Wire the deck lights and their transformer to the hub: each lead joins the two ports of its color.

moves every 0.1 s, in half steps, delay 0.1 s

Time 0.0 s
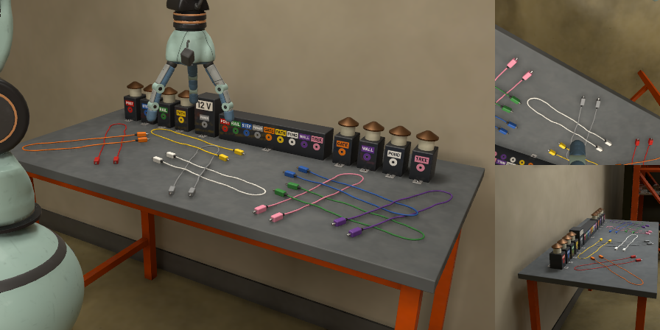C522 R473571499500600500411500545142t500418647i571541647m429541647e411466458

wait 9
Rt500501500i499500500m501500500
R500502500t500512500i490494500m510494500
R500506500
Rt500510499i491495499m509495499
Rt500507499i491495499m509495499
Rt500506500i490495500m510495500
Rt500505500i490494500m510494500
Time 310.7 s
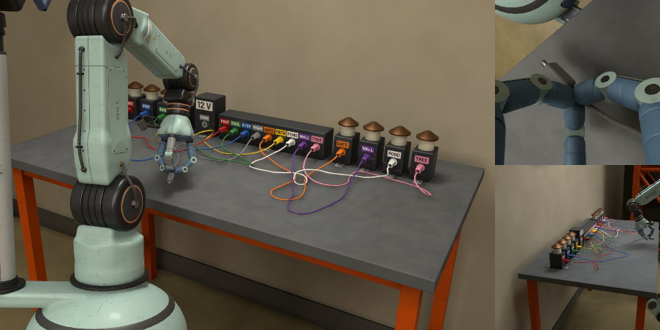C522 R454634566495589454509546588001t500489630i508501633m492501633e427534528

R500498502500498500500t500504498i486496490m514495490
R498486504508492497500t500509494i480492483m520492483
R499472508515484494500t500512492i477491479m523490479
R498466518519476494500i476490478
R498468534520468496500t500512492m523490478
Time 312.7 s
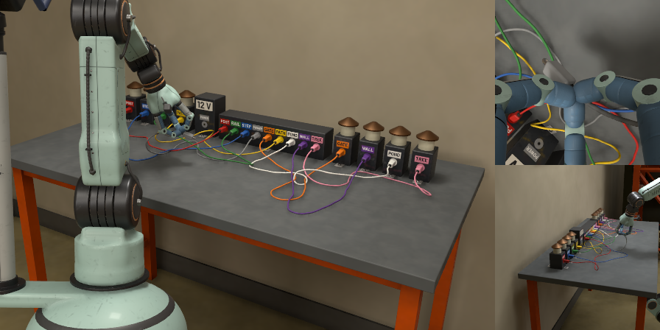C522 R453622617539590520408537516000t500490631i508500634m493501634e428533525

R501502560498448482500
R501504560498450480500
R501504560498450478500
R501506564498450478500
R503508564496452478500
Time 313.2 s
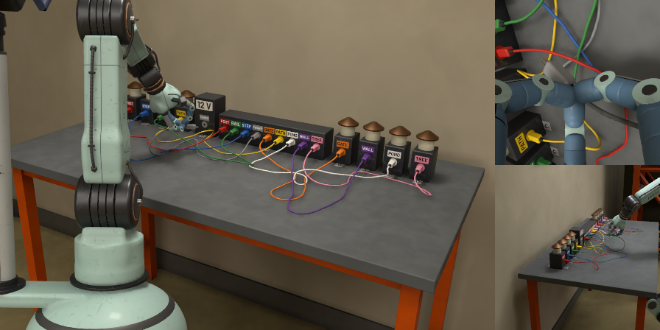C522 R453623634542583537420553472000t500490631i508500634m493501634e428535533

R503510566495454476500
R504512570495454476500
R506518574495454476500
R510524575493458477500
R514530567494466479500
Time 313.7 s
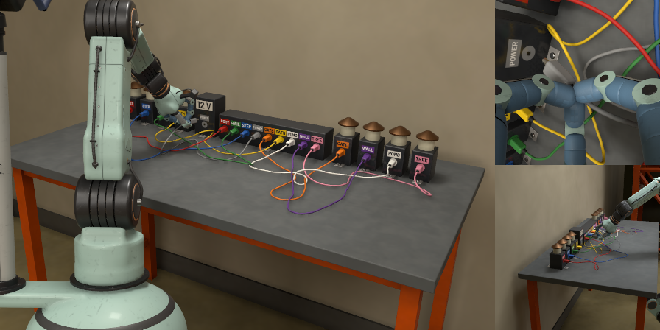C522 R455627654541576550452565440000t500490631i508500634m493501634e428540547

R516538555494474483500
R518540536495484489500
R516536520493492495500
R509520509
hold
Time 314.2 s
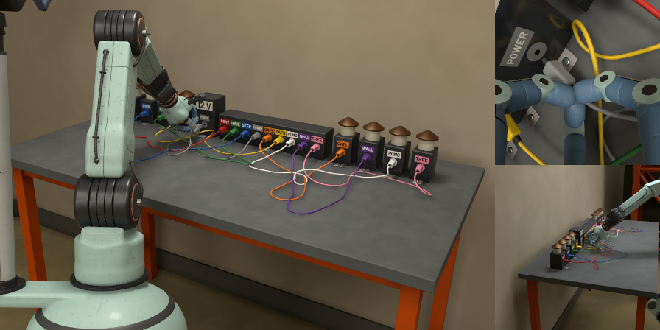C522 R458636663541576551467564431000t500490631i508500634m493501634e429545557

hold
hold
hold
R502498502502496498500
R505498506504494498500
R507498507504496498500
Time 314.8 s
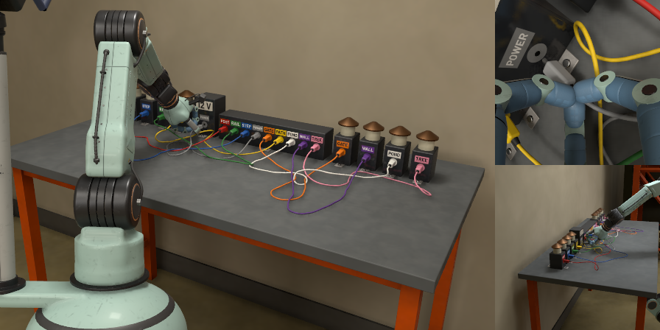C522 R459635664541574553469566431000t500490631i508500634m493501634e430545557

R507500509
R507500509
R507500509
R505500511
R506500513
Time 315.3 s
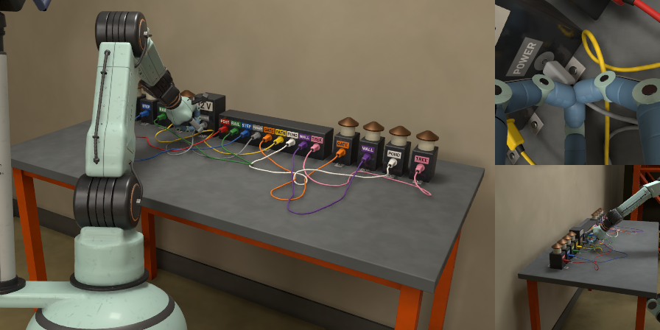C522 R460635666541574554470567432000t500491631i508501634m493501634e430546558

R508498513
R510498515
R510500515
R508502515
R510502515t500513490i474488475
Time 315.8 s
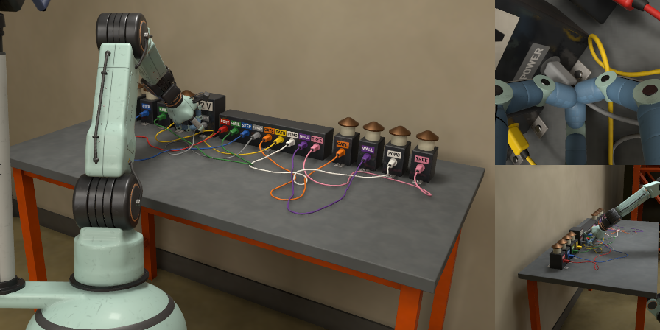C522 R461635667541574554470566432000t500492630i508502634m493502634e430547560

R508502513
R505504508
R500504502
R500504498m525487475
R500504498
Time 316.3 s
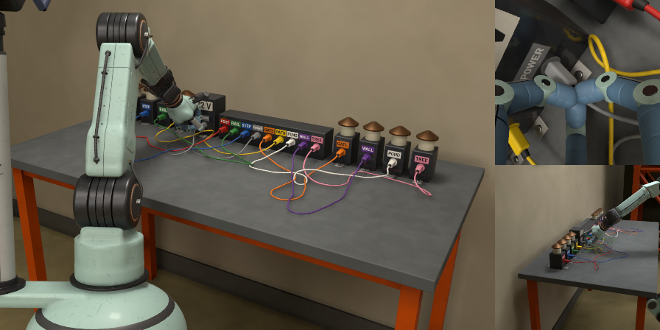C522 R461635667541574554470567432000t500492631i508501635m493502635e430547559

R500502498
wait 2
Rt500512490i476490477m523489477
R500498500t500504496i487496488m512496488
Rt500496500i501504496m498504496
Rt500493502i507507498m493507498
Rt500493502i508508499m492508499
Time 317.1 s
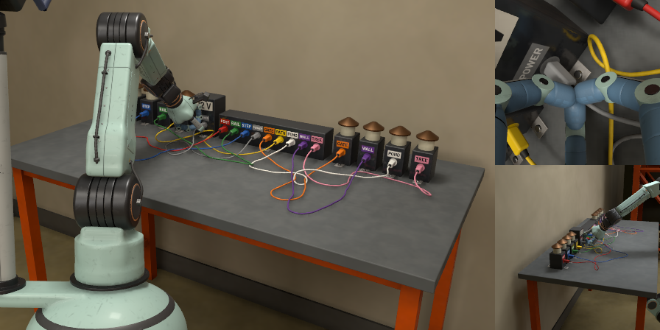C522 R461635667541574554470567432005t500488631i509503632m492504632e430547559

Ri507507501
R500496498i503502500m497502500
R493482489502498500500m499500500
R483466476i499499500
R475454460
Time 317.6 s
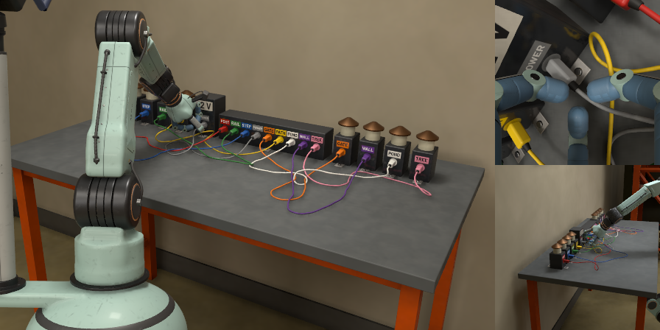C522 R459631664540573555471567432018t500483632i515509632m485509632e430544555

R468448451496502502500t500494500i505503500m495503500
R463442442492504503500t500484501i514508501m486508501
R458438430488504503500
R455438425487504506500t500491501m491505501
R455438425485504508500
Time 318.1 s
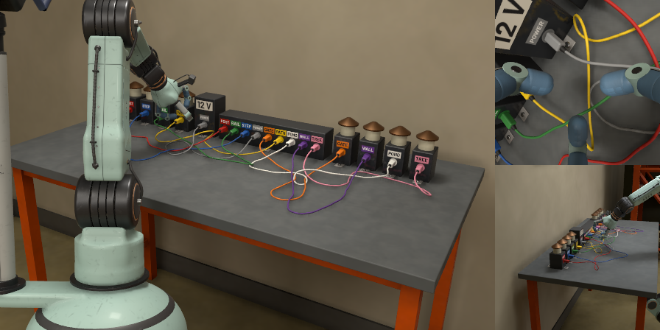C522 R449616647540578549467562429047t500468634i527516633m473516633e428536537

R456438427483504510500
R457438426483502512500
R462444434487498512500
R467452441491496509500
R475464455497496506500
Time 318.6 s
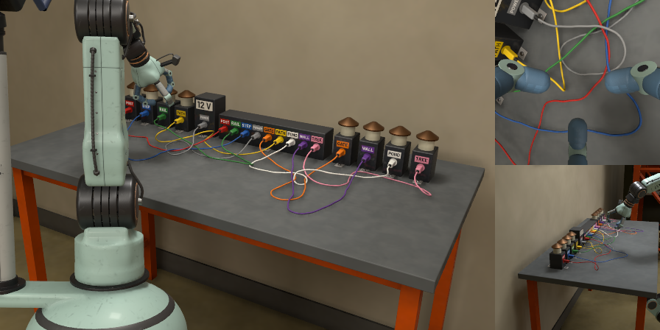C522 R439601628533586540463550422050t500467634i528516634m472517633e430532520

R482472466499498506500
R490486481
hold
hold
hold
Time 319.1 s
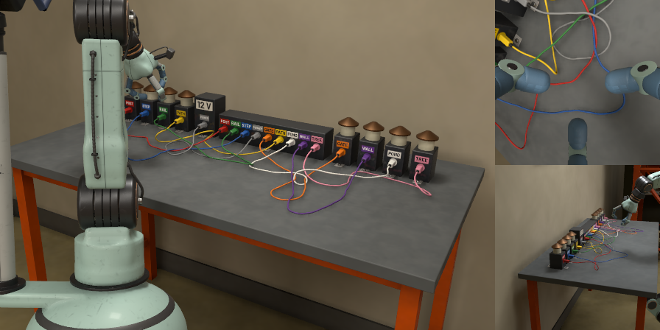C522 R436598623530587540462549421050t500467634i528516634m472517633e431532515

hold
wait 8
R500498500
hold
R500500500
hold
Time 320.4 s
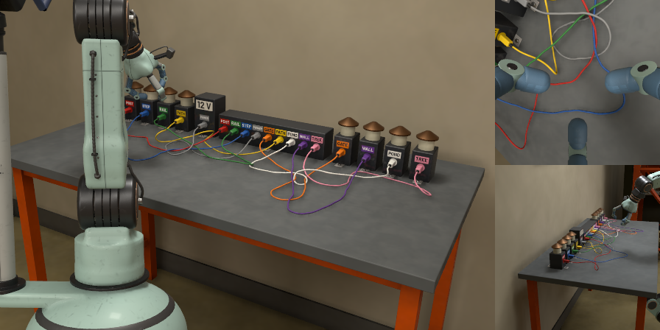C522 R436597623530587539462549421050t500467634i528516634m472517633e431532515

done
